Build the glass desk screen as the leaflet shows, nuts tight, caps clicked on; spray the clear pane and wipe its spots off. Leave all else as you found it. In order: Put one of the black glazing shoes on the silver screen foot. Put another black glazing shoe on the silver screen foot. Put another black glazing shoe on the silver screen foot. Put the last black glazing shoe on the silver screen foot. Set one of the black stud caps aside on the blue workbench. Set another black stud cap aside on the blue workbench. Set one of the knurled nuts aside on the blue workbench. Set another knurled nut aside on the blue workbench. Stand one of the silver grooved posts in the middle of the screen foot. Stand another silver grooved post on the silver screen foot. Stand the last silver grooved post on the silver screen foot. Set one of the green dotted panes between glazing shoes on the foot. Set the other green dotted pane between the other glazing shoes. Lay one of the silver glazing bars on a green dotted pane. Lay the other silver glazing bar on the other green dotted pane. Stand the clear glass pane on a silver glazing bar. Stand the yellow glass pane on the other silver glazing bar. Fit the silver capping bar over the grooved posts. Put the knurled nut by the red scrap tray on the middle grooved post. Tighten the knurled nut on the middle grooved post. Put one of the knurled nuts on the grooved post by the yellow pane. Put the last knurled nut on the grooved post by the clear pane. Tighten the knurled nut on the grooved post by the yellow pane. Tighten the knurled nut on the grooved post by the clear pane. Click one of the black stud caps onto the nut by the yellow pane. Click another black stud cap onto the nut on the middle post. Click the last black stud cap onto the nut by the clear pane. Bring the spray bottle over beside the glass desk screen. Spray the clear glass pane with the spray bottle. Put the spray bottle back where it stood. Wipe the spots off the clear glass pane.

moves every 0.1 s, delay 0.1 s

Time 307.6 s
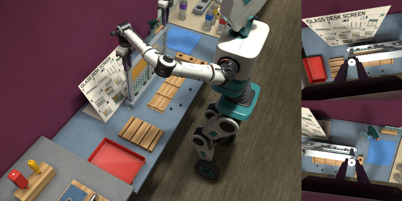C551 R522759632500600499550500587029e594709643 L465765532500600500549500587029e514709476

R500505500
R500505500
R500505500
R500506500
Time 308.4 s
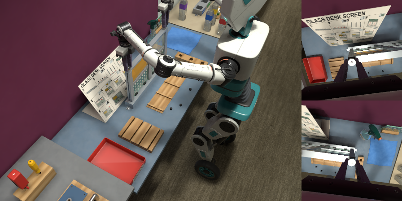C551 R522763632500600499550500587029e594711644 L465765532500600500549500587029e514709476

R500505500
R500504500
R500504500
R499503500
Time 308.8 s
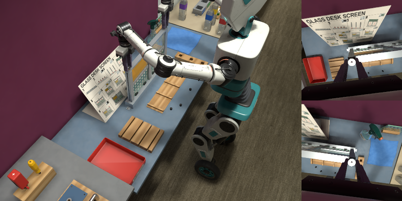C551 R522765632500600499550501587029e594712645 L465765532500600500549500587029e514709476

R499504500
R500500500 L499500500
hold
L500500500
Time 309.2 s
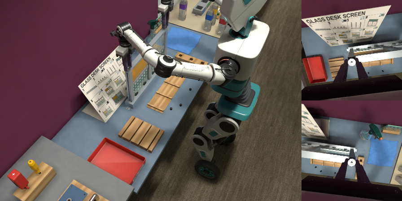C551 R522765632500600499550500587029e594712645 L465765532500600500549500587029e514709476

R500500500
hold
hold
R499500500500522500500 L500500500500514500500
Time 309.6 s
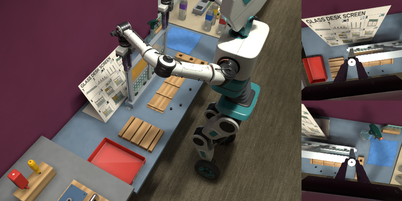C551 R522765632500600499550500587029e594712645 L465765532500600500549500587029e514709476

R499500500501544500500 L500500500500528500500
R500500500501552500500 L500500500500533500500
R500500500500553500500 L500500500500533500500
R500500500500554500500 L500500500500533500500e500500500
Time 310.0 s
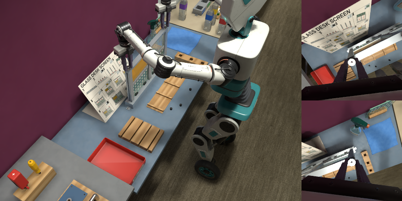C551 R522765632500600500591500542029e594711644 L465765532500600500579500562029e514710476

R500500500500554499500 L500500500500533500500
R500500500500553499500 L500500500500533500500
R500500500500553500500 L500500499500533500500
R501500500500553500500e501493499 L500500499500533500500
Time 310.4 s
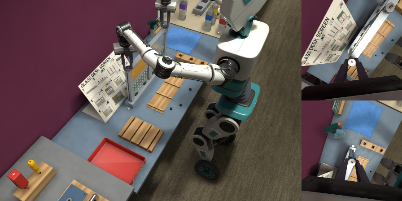C551 R521765632500600500589500454029e595710644 L465765532500600500599500510029e513711476

R500500500500553499500 L500500499500533500500
R500500500500553499500 L500500500500532500500e501499499
R501500500500553499500 L500500500500533500500
R501500500500554500500 L500500500500533500500
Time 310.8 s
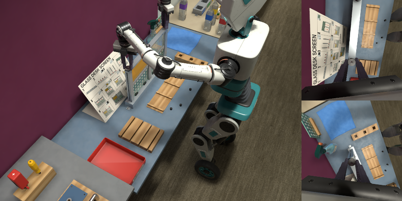C551 R521765632500600500538499407029e595708643 L465765532500600500595500467029e513712476

R500500500500554500500 L499500500500533500500
R500500500500553499500 L499500499500533500500
R500500500500553499500 L500500499500533500500e501499498
R500500500501553500500 L500500499500533500500
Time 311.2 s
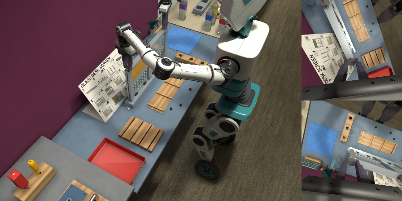C551 R522765632501600499459500409029e595707643 L465765532500600500567500426029e513713476

R500500500501553500500 L499500500500533500500
R500500500500554499500e501493496 L499500500500533500500
R500500500500554499500 L500500500500533501500
R500500500501553499500 L500500500500533501500
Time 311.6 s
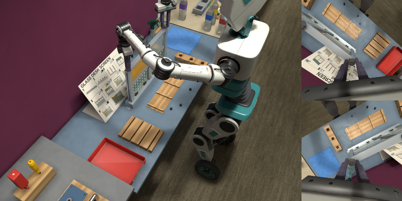C551 R522765632500600499403500477029e596703642 L465765532500600500517500401029e513713476

R500500500501553499500 L499500500500533500500e501500499
R500500500501553499500 L499500500500533500500
R500500500501553499500 L500500500500533500500
R500500500500553499500 L500500500500533500500
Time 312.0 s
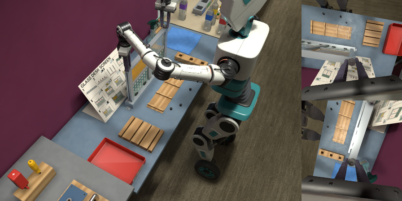C551 R522765632501600500416501554029e596701640 L465766532500600500467500406029e513714476

R500500500500550500500 L500500500500531500500e501498499
R500500500500531500500 L500500500500519500500
R500500500500511500500
R500500500 L500500500500501500500
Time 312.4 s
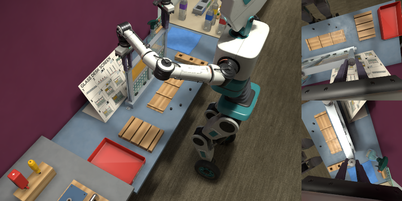C551 R522765632501600500450501587029e596700640 L465766532500600500441500419029e513713476

hold
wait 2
R501500500
hold
hold
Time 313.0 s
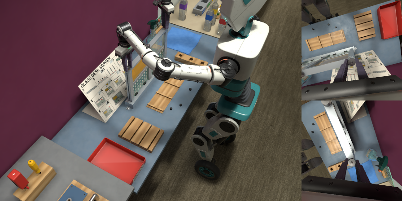C551 R522765632500600500450500587029e596699640 L465766532500600500441500419029e513713476

hold
R501501500500500500510 L499500500500500500510
hold
hold
R500501500
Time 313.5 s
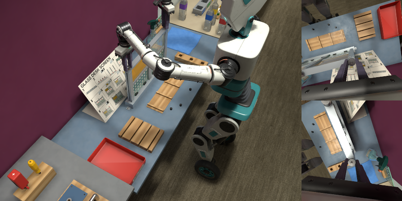C551 R522766632500600500450500587039e596699640 L465766532500600500441500419029e513713476

hold
hold
R500499500500488500500 L501500500500488500500
R500500500500467500500 L501500500500467500500
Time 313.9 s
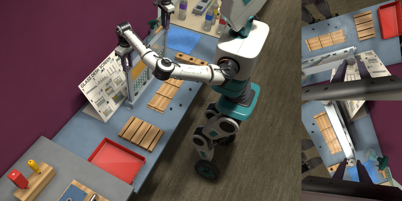C551 R522766632500600500448500585039e596700640 L465766532500600500443500418039e513713476

R500500500499452500500 L500501500500452500500
R500500500499448500500e500504502 L500501500500447500500e501498500
R500500500500447500500 L500500500500447500500
R500500499500447501500 L500499500500447500500
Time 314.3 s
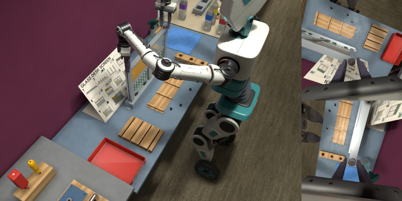C551 R522766632501600500402501522039e596702641 L465766532500600500520500402039e513713476

R500500500500447501500 L500500500500447500500e501496500
R500500501500447500500 L500500501500447500500
R500500500500447500500 L500499501500447500500
R500500500500447500500 L500500499500447499500e501497500
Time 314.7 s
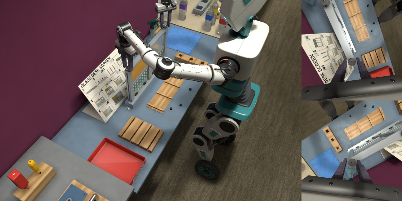C551 R522766632500600500417500445039e596705642 L465765532500600500584500446039e513712476

R500501500500447500500 L500501499500447500500
R499500500499447500500 L500500500500446500500
R500500500499446500500 L500500500500446500500e501498500
R500500500500446501500 L500500501500447500500
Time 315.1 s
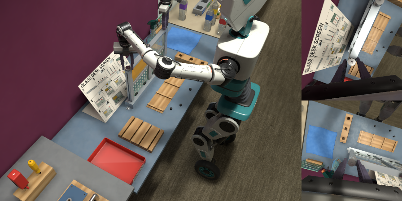C551 R522766632501600499482500402039e595707643 L465766532500600500597500524039e514711476

R500500500500447501500 L500500500500447500500e502495500
R500500500500447500500 L500499500500447500500
R500500500500447500500 L500500500500447500500
R500500500500447500500 L500500500501447500500
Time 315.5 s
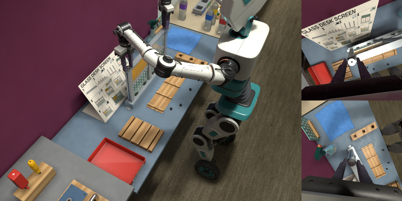C551 R522766632500600500550500414039e595709644 L465766532500600500559500581039e514710476

R500500500500447500500e499501500 L500500500501447500500e502495499
R500500500500447500500 L500500500500447499500
R500500500499447500500 L500500500500447499500
R500501500499447500500 L500500500500447500500
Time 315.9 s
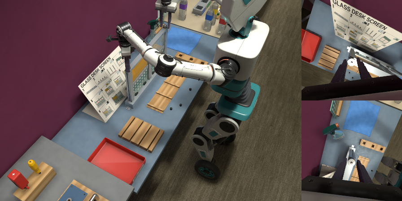C551 R522766632500600499599500486039e595711644 L465766532500600500472500596039e514708476

R500501500500447500500 L500500500500447500500e502494500
R500499500500447500500 L501500500500447500500
R500499500500447500500 L500499500500447500500
R500500500500447500500 L500500500500447500500e502496500
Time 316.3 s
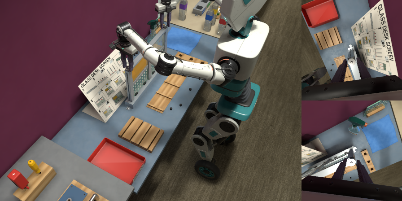C551 R522765632500600499579500562039e594712645 L465766532500600500412500547039e515707476

R500501499500459500500 L500500500500459500500
R500500500500480500500 L500500500500480500500
R500500500
hold
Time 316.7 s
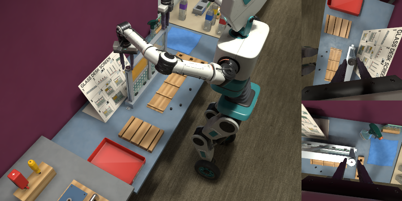C551 R522766632501600499550500587039e594713645 L465766532500600500401500511039e515706477

R500500500500500500461 L500500500500500500461
hold
hold
hold
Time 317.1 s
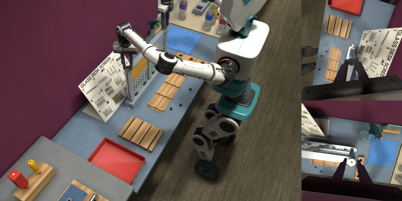C551 R522766632501600499550500587029e594713645 L465766532500600500401500510029e515706477

hold
hold
R500500500500513500500 L500500500500513500500
R500500500500534500500 L500500500500534500500
R500500500500549500500 L500500500501548500500e499502498
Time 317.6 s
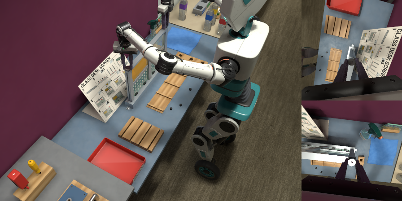C551 R522766632501600499562500578029e594713645 L465766532500600500403500525029e515706477

R500500500501553500500 L500500500501553500500
R500500501501554500500e500493498 L500500500500553500500
R500500501500554500500 L500500500500553501500
R501500501500554499500 L500500500500554501500e499502499
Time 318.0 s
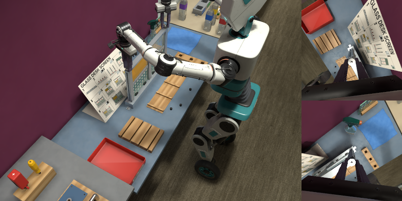C551 R522766632500600500600500510029e595711644 L465766532500600500450500586029e514708476

R501500501500554499500 L499500500500554500500
R501500500500554499500 L499500500500553500500
R501500500500555499500 L500500500500553501500e499502499
R501500500500554499500 L500500500500553501500
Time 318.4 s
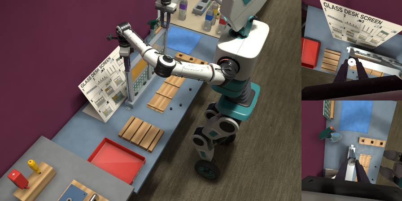C551 R522766632500600499575500434029e595709644 L465766532500600500528500596029e514709476

R501500500500554499500 L500500500500554500500
R501500500500554499500 L500500500500554500500e499502501
R501500500500554499500 L500500500500553500500
R501500500500554499500e501493497 L500500500500553500500
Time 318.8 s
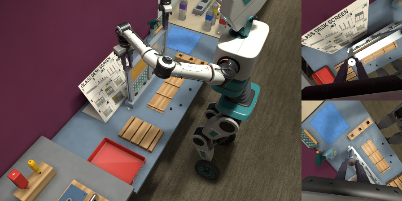C551 R522766632500600499503499400029e595708644 L465766532500600500589500546029e514711476

R500500500500554500500 L500500500500554500500
R500500500501554499500 L500500500500554501500e500502498
R500500500501554499500 L500500500500553501500
R500500500501554500500 L500500500500553500500
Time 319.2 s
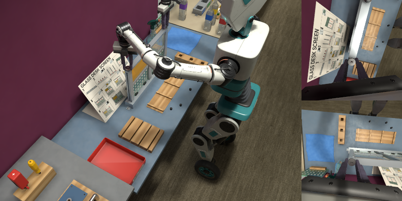C551 R522766632500600499429500429029e596705643 L465766532500600500595500467029e513712476

R501500500500554500500 L500500500500553500500e500501500
R501500500500554499500 L500500500500554500500
R500500500500554499500 L500500500500554500500
R500500500500554499500 L500500500500553500500e500501499
